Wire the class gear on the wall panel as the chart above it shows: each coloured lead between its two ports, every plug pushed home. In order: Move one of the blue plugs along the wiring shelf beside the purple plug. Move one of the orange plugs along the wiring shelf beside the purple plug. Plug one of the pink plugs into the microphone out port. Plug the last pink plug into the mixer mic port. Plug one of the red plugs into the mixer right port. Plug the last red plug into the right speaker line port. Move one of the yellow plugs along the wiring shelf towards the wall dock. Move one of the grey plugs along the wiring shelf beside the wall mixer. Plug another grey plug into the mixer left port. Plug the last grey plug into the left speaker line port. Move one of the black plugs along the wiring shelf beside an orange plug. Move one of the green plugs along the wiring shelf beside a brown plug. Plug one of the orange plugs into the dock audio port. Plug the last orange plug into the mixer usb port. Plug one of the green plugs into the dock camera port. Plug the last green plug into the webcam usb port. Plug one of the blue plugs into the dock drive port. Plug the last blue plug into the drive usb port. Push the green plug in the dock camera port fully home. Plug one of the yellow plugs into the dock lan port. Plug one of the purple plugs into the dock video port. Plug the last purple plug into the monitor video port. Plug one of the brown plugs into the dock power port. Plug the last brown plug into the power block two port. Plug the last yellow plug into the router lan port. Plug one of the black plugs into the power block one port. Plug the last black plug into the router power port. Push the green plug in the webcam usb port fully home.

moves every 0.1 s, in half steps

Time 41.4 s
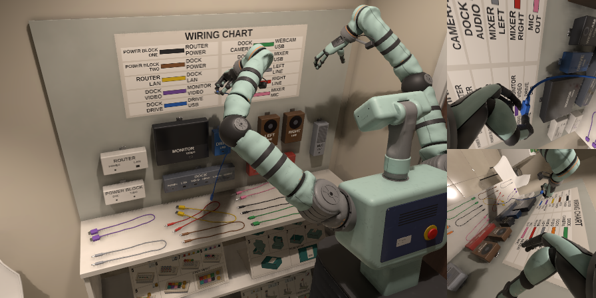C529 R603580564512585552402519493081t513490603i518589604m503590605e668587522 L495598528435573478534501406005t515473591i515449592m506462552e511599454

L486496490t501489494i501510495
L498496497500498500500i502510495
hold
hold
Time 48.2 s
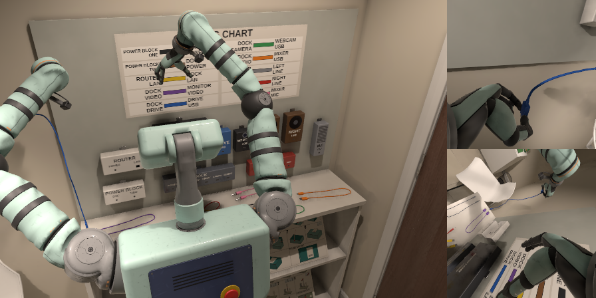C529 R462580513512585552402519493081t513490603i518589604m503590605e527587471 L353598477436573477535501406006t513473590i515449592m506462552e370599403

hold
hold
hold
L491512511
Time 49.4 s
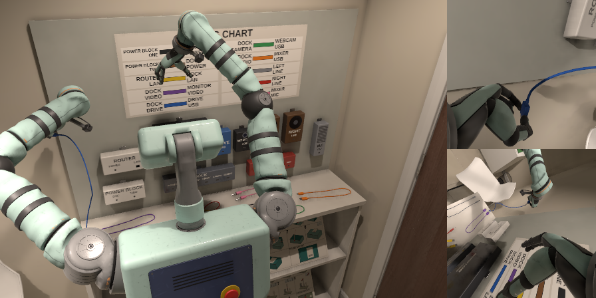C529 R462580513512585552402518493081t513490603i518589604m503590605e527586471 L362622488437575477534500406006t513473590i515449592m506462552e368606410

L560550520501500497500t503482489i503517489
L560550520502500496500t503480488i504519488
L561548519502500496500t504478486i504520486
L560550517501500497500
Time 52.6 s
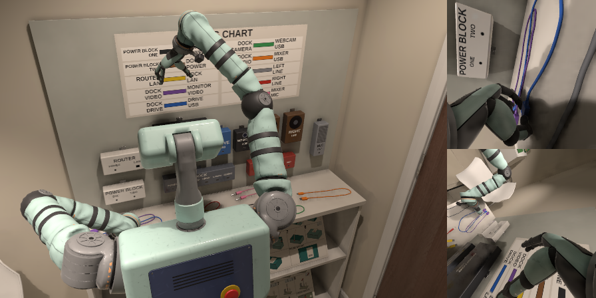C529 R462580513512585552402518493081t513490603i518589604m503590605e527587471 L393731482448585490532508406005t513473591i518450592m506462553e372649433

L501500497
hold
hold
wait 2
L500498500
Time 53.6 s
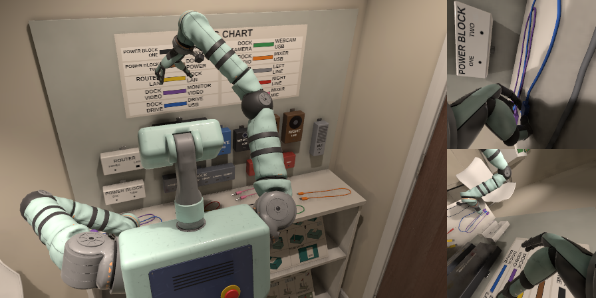C529 R462580513512585552402518493081t513490603i518589604m503590605e527587471 L393731482448585490532508405005t513473591i516449592m506462553e372649433

Lt502491496i500508496
Lt500497499i500503499
L502498499t499500500i500499500
Lt500501500
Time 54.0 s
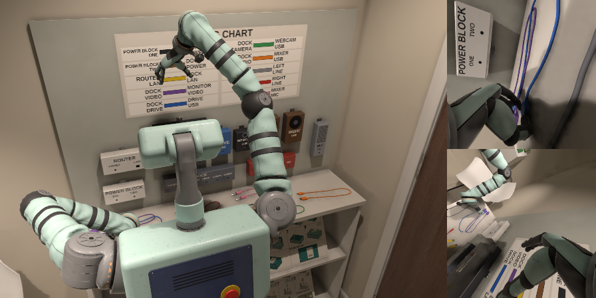C529 R462580513512585552402518493081t513490603i518589604m503590605e527587471 L393731482448585490532508405006t513474591i516449592m506462553e372649433

Lt500502500i501498500
Lt500503500i500498500
Lt500506500i500493499m500501501
Lt500506500i499493499m500501505
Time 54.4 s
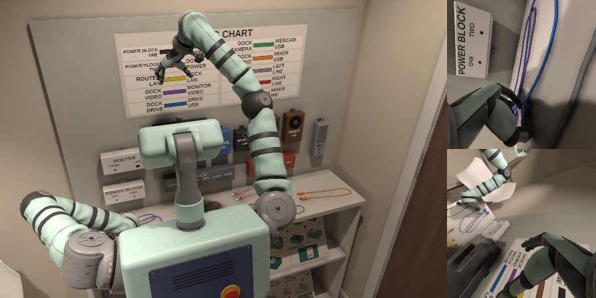C529 R462580513512585552402518493081t513490603i518589604m503590605e527587471 L393731482448585490532508405011t513477591i516446592m506462553e372650433

Lt501504500i499496499m500502506
Li499499500m500501506
Li499501500m500500505
hold
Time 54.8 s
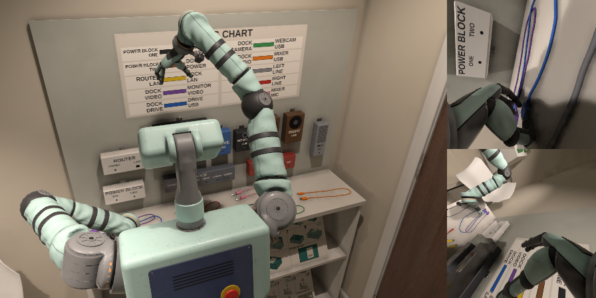C529 R462580513512585552402518493081t513490603i518589604m503590605e527587471 L393731482448585490532508405016t513481590i515442592m506464560e372649433

L502494499m500500502
L502480499t501500500m500500501
L502462499t501499500
L502444496t500498500e494460495
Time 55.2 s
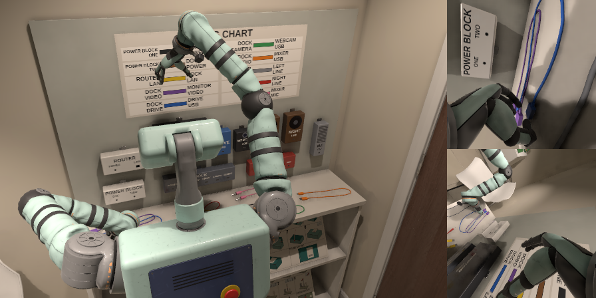C529 R462580513512585552402518493081t513490603i518589604m503590605e527587471 L393727482448585490531508405015t514480590i514442591m506463562e371647432

L501426497e494448492
L502408499e493440486
L502396499
L502392499500504500500
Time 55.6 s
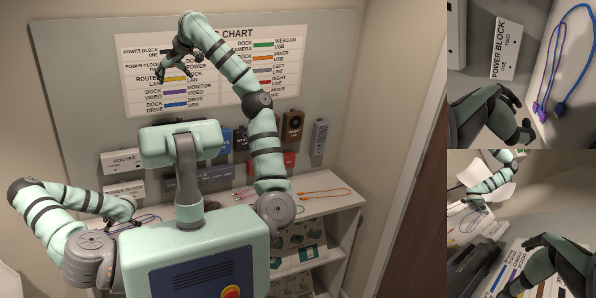C529 R462580513512585552402518493081t513490603i518589604m503590605e527587471 L393708482448585491531509405014t514479591i514442591m506463562e369634429

L501390497498510501500
L501390497498518501500
L502390496500524500500
L502390496500524500500
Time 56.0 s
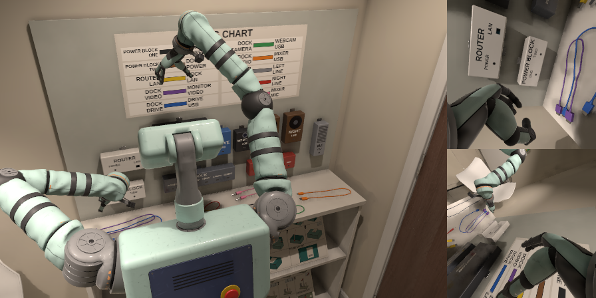C529 R462580513512585552402518493081t513490603i518589604m503590605e527587471 L393684482448585498518509402014t514479591i514442591m506463562e365621417

L501392497500524500500
L501392497500526500500
L501398497501524502500e494468448
L502436499501516502500
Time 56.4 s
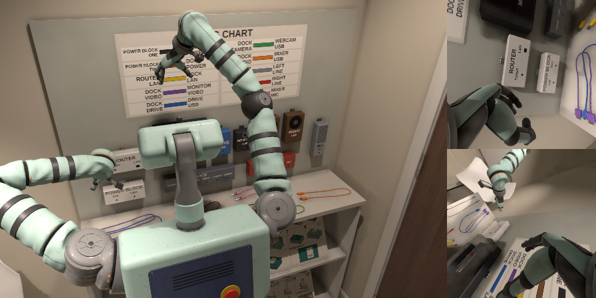C529 R462580513512585552402519493081t513490603i518589604m503590605e527587471 L393662482448585508499509400014t514479591i514442591m506463562e362613404

L502478499
L502496499
hold
hold
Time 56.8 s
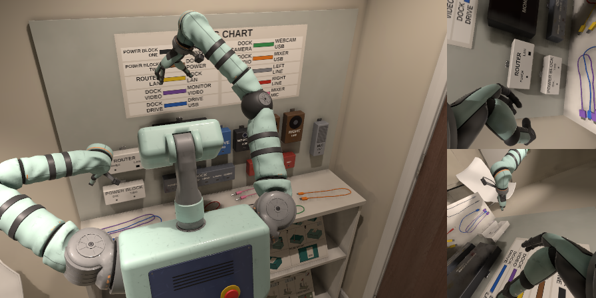C529 R462580513512585552402519493081t513490603i518589604m503590605e527587471 L393659482448585509497509400014t514479591i514442591m506463562e362612403

B500496500
B500490500
B500482500
B500475500
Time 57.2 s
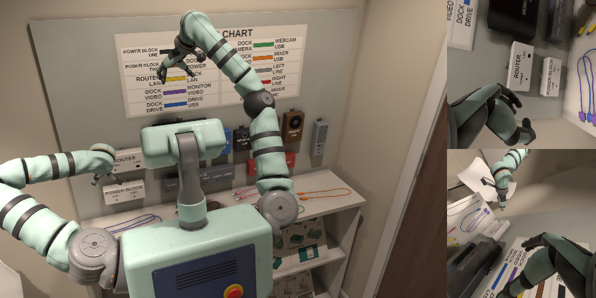C529 R465580514513585552402519493081t513490603i518589604m503590605e531587473 L396659483449585509497509400014t514479591i514442591m506463562e366612405

B500468500
B500461500
B500455500
B499450500
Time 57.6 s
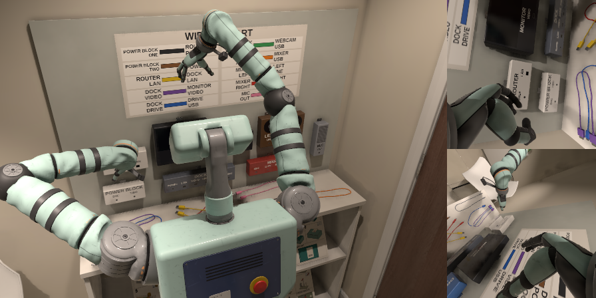C529 R482580520512585552402519493081t513490603i518589604m503590605e547587479 L412659489448585509497509400014t514479591i514442591m506463562e382612410

B499445500
B500440501
B500437501
B499434500
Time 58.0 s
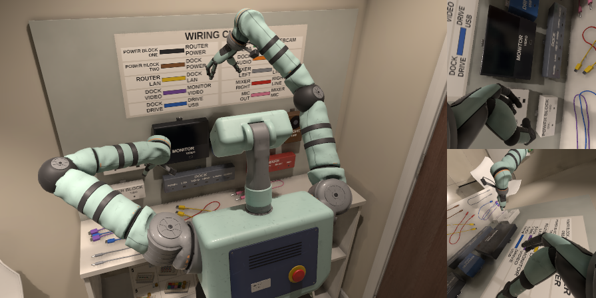C529 R506580529512585552402519493081t513490603i518589604m503590605e571587487 L437659498448585509497509400014t514479591i514442591m506463562e406612419

B499431500
B500430500
B500430500
B500430500
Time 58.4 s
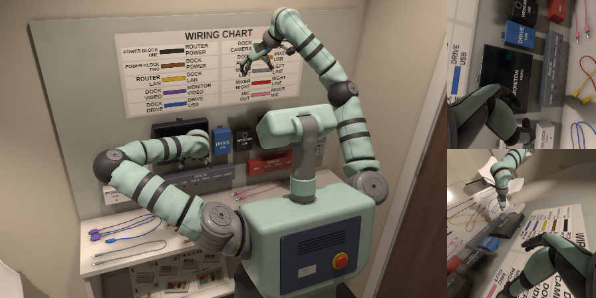C529 R535580539512585552402519493081t513490603i518589604m503590605e600586498 L466659508448585509497509400014t514479591i514442591m506463562e435612429

B500431500
B499432500
B499435501
B500439501
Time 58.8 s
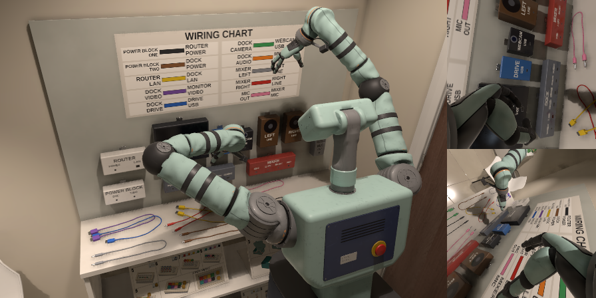C529 R561580549512585552402518493081t513490603i518589604m503590605e628587508 L491659517448585509497509400014t514479591i514442591m506463562e463612439

B500443500
B500447500
B500452500
B499458500
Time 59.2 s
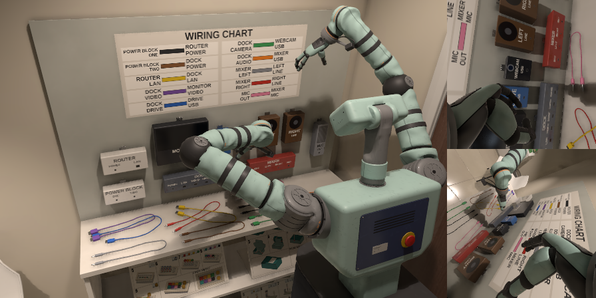C529 R586580558512585552402518493081t513490603i518589604m503590605e650587516 L517659527448585509497509400014t514479591i514442591m506463562e486612447

B499465500
B500472500
B500479500
B500486500
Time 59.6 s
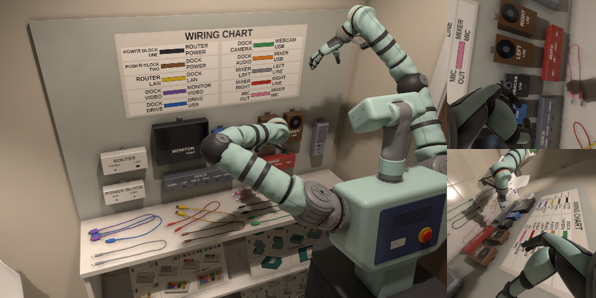C529 R599580562512585552402518493081t513490603i518589604m503590605e662586520 L529659531448585509497509400014t514479591i514442591m506463562e498612451

B500493500
hold
hold
hold
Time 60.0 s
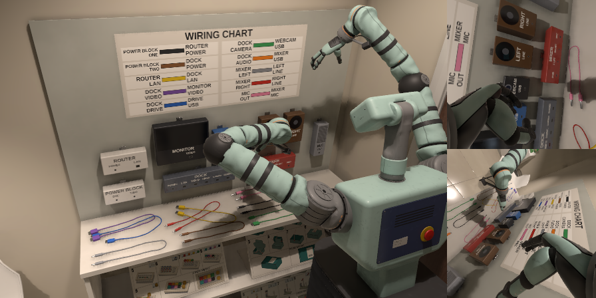C529 R600580563512585552402518493081t513490603i518589604m503590605e664587521 L530659531448585509497509400014t514479591i514442591m506463562e500612452

hold
hold
hold
hold
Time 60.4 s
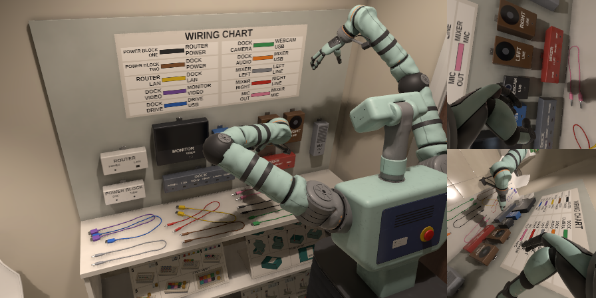C529 R600580563512585552402518493081t513490603i518589604m503590605e664587521 L530659531448585509497509400014t514479591i514442591m506463562e500612452

hold
L544496511499506503500
L586496523499510506500
L602496529498512508500
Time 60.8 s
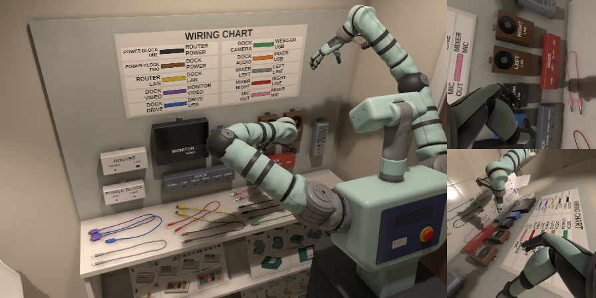C529 R599580562512585552402519493081t513490603i518589604m503590605e664586521 L536659533447584510494509401014t514479591i514442591m506463562e504610460

L605496530498514508500
L601498527499514506500
L599496527501512504500
L597496525499512506500
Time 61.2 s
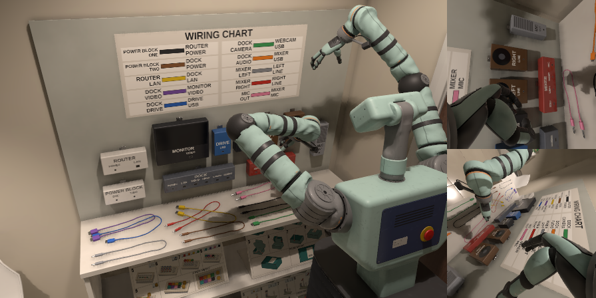C529 R600580563512585552402518493081t513490603i518589604m503590605e664586521 L561659541443581515484507402014t514479591i514442591m506463562e518606477

L599498524499514506500
L600500526499514506500
L597506528500512507500
L585530524501506504500
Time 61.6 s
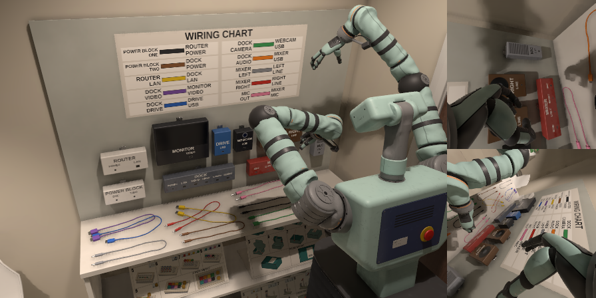C529 R600580563512585552402519493081t513490603i518589604m503590605e664586521 L583660547441578519474504403014t514479591i514442591m506463562e536605489

L570554520499498503500
L542576512501490502500
L518592505503486501500
L504600502502482499500
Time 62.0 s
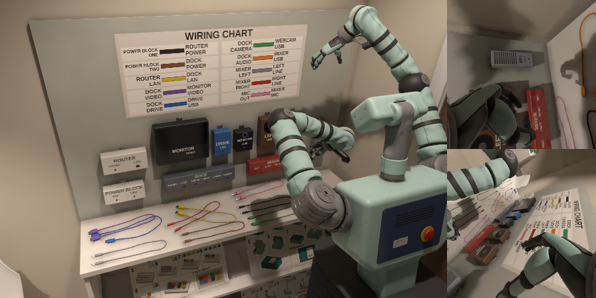C529 R600580563512585552402518493081t513490603i518589604m503590605e664586521 L593676551438577515481503402014t514479591i514442591m506463562e551612498

L499600498500480500500
L499598498500482500500
L501600497502484499500
L501598497502490499500
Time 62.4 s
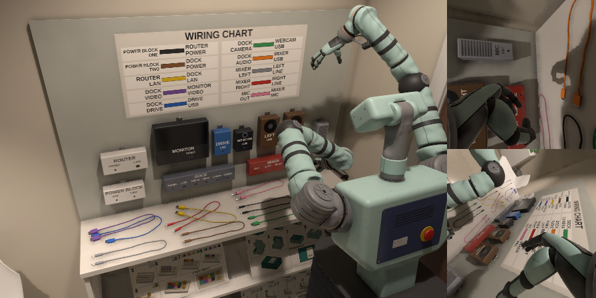C529 R600580563512585552402518493081t513490603i518589604m503590605e664586521 L593699551436577506495503400014t514479591i514442591m506463562e560626504

L499596498
L498586497
L499568496
L499538496
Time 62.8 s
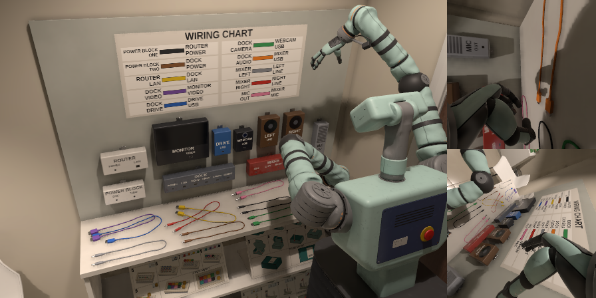C529 R600580563512585552402518493081t513490603i518589604m503590605e664586521 L593717551436577505497503400014t514479591i514442591m506463562e563640506

hold
L499498498500500500500
L499496498
hold
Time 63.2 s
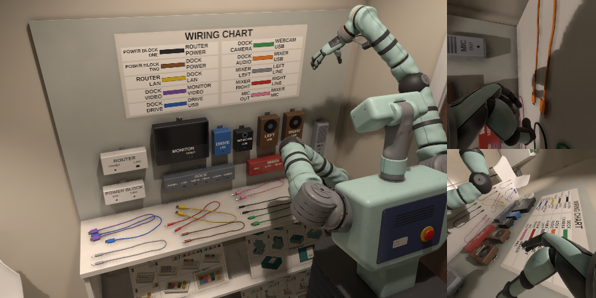C529 R600580563512585552402518493081t513490603i518589604m503590605e664586521 L593720551436577505497503400014t514479591i514442591m506463562e564641506

hold
hold
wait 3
L500518500502498499500
L502536503502496499500
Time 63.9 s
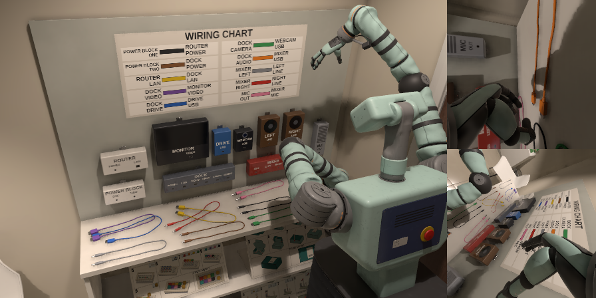C529 R600580563512585552402518493081t513490603i518589604m503590605e664586521 L593722551436577505498504400014t514479591i514442591m506463562e564643506

L504538502
L502530499499498498500
L501522497
L501518497
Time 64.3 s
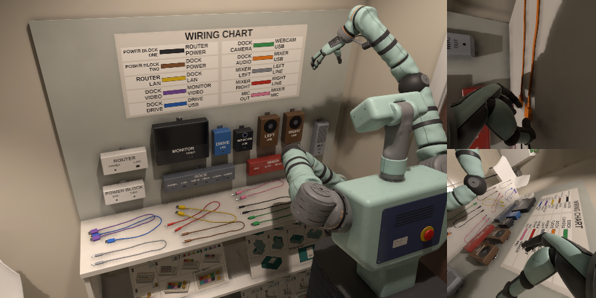C529 R600580563512585552402518493081t513490603i518589604m503590605e664586521 L594729551437577503500503400014t514479591i514442591m506463562e566649506

L501512497
L499508498
L498506497
Li500501500
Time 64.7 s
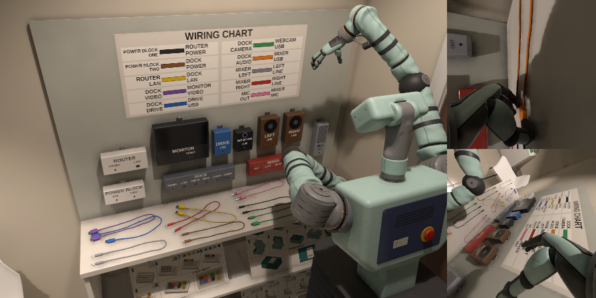C529 R600580562512585552402518493081t513490603i518589604m503590605e664586521 L594731551437577503499504400013t513479590i514442591m506463562e566651506

L498504497500500500500t502498500i501504499
Lt502494499i501507498m500500497
Lt502491498i501510497
Lt502491498i501509497
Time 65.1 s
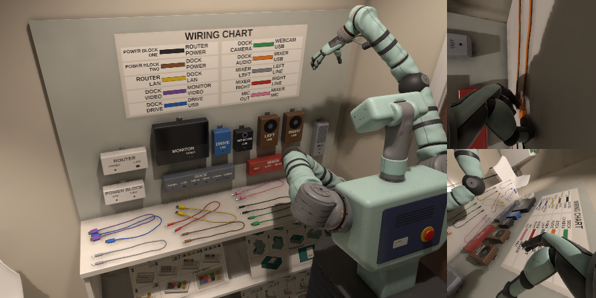C529 R600580563512585552402518493081t513490603i518589604m503590605e664587521 L594732551437577503499504400007t513475589i515447589m506463560e566651506

Lt502492498i501507498m500500497
hold
Lt502492498i501507498m500500497
Li501508497m500500497
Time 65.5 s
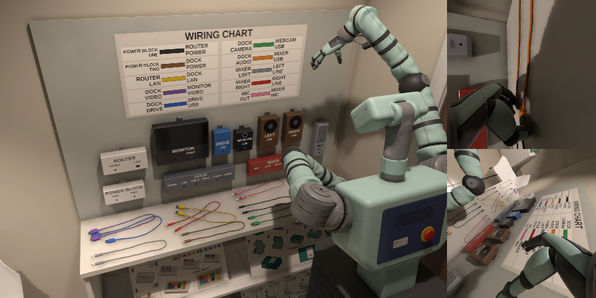C529 R600580563512585552402518493081t513490603i518589604m503590605e664587521 L594731551437577503499504400005t513473589i515448589m506463557e566651506

Lt503492497
L499500498t503489496i502511496m500500498
L498492497t504483491i503517491m500499498
L498480497t504481490i504518490
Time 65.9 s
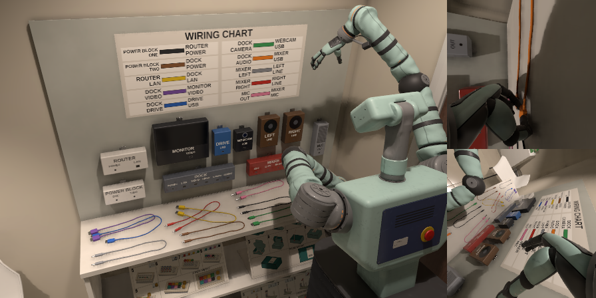C529 R600580563512585552402518493081t513490603i518589604m503590605e664587521 L594731551437577503499504400005t513473590i516448590m506463554e566651506

L499460498
L499444498t503485492i502514493m500499499
L499426496t502489494i502510495m500499498
L501408497m500500499e489432498
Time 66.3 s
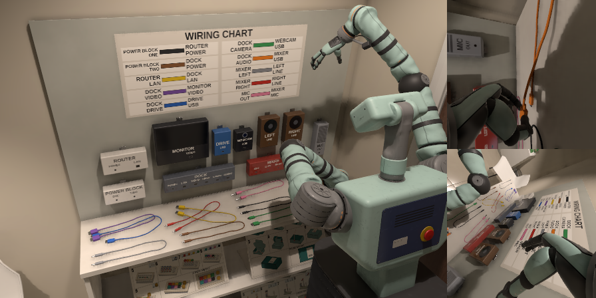C529 R600580563512585552402518493081t513490603i518589604m503590605e664586521 L594722551437578503499504400006t514473591i515449591m506462553e564642506

L499396498t502486493i502512494
L499398498t502484491i502514492
L499434498t502482490i503515491m500500501
Lt503481488i504517489
